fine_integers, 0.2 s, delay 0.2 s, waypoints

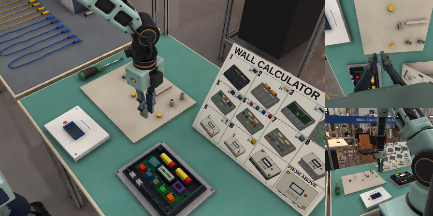R 523 -58 96, -1 0 -100, 98 18 -1, 15. Base. Camera 140 -582 790, 44 52 -73, 76 -65 0
52272,-5827,9621,-20056,-24084,51,1536,0,0,0

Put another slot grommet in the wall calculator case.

59220,1170,9258,-19959,-24197,-54,1535,-11,8,0
